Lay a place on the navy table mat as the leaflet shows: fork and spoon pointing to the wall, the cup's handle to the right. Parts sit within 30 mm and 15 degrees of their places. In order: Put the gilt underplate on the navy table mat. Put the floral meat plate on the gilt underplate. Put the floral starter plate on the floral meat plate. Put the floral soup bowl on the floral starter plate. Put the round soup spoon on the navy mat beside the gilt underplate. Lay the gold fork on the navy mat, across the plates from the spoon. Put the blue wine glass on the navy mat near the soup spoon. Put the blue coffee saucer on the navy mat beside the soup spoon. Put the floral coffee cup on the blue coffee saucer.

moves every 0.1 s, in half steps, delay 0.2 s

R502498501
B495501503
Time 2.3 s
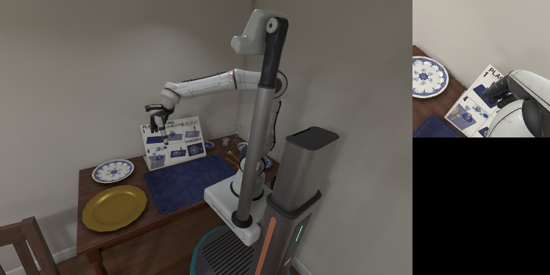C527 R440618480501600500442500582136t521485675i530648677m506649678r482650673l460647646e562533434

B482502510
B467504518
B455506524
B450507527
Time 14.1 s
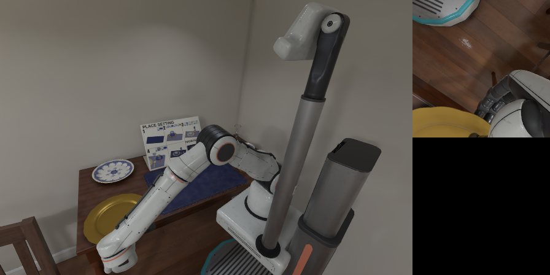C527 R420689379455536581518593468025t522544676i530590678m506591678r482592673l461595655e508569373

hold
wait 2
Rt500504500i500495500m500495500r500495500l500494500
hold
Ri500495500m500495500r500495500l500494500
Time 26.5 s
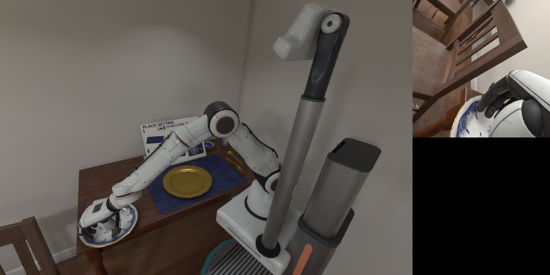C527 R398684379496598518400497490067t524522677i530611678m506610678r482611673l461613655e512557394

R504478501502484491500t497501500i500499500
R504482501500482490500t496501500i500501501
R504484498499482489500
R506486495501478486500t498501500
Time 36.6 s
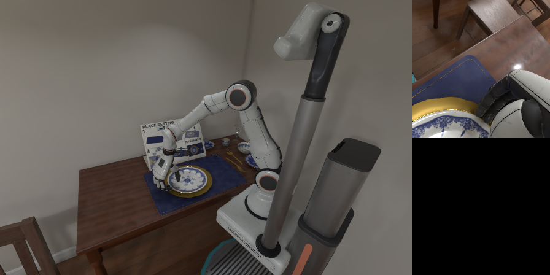C527 R460680455528592527434539435044t522532676i529598676m506598676r483606672l461602655e533544427

R498504496489500511500i500507502
R495500494492500507500i500508502
R493490489497500500500m500503501
R493484489504500495500m500501501
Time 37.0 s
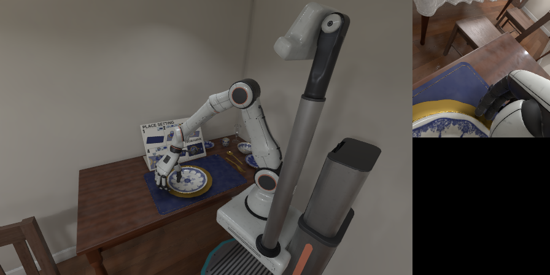C527 R459680454514598514430520431051t522531676i530600678m505605677r483603673l461605655e536543430

R496486492m500496500
Ri500497499m500494500
Ri500495499
hold
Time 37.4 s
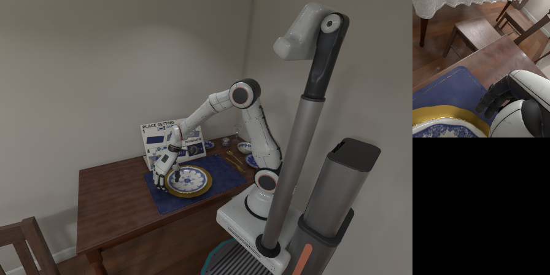C527 R458678453515598515430521431055t522531676i530607679m505607678r483603673l461605655e536543428

R502496501t500496501i500502500m500503500r500504500l500504500
R502488501500502500500t500495501i500504500m500505500r500505500l500505500
R506478502501504498500t500496500
R523464510504514498500
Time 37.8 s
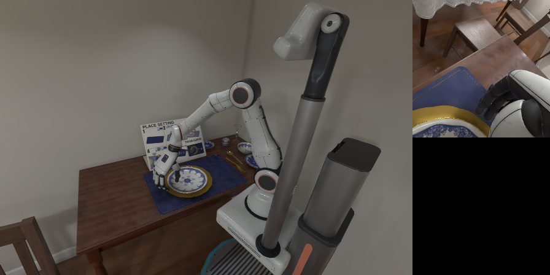C527 R458678453515598515430521431052t522530676i530603678m505603678r483604673l461607655e536543428

R541456519508528496500
R564462535512546491500
R583474547514560485500
R595482554514568483500
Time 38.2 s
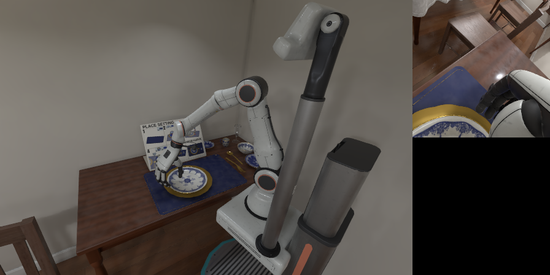C527 R462671455518597516423524441060t522526677i530607678m505607678r483608673l461610655e544539425

R600488557512572484500
R601492559511572486500
R603494560509572485500
R603496563507572485500
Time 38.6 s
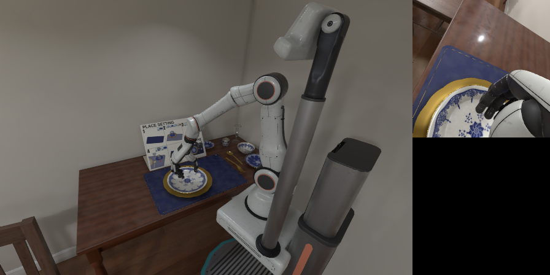C527 R483666466536593510408537488060t522526677i530607678m505608678r483608673l461610655e557535418

R606498565505572486500
R609498565506572489500
R610498563507572491500
R612500562507572491500
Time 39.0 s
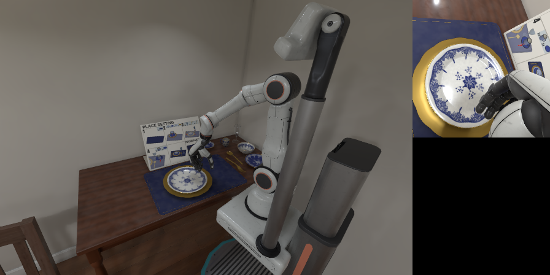C527 R507666477544589489419544539060t522526677i530607678m505608678r483608673l461610655e565534414

R613500563509572492500
R613500563510572490500
R613502560512570491500
R611504559515570491500
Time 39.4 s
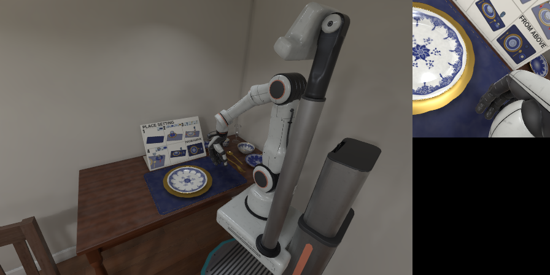C527 R531665490534589469456545578060t522526677i530607678m505608678r483608673l461610655e568533413

R611504556516570489500
R609504555517570485500
R608504554518570484500
R605508554519570479500
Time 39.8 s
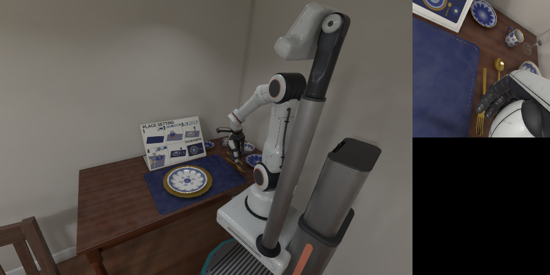C527 R555666501518590461506538592060t522526677i530607678m505608678r483608673l461610655e568534415

R603510553518568476500
R600512550515568474500
R598514551515566471500
R590522547512562469500
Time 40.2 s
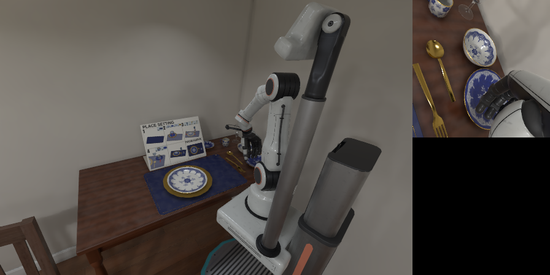C527 R578668513508593465558524578060t522526677i530607678m505608678r483608673l461610655e568535426

R581528543508558471500
R558528533506542476500
R535522520504524482500
R517512508501512488500
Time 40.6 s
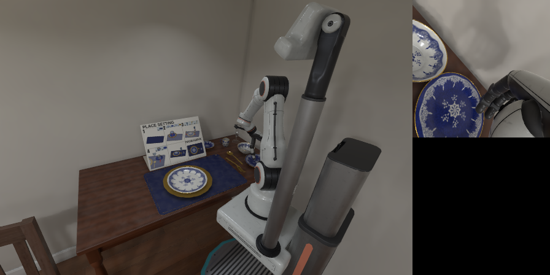C527 R598672523509594468591505541060t522526677i530607678m505608678r483608673l461610655e568542446

hold
hold
hold
hold
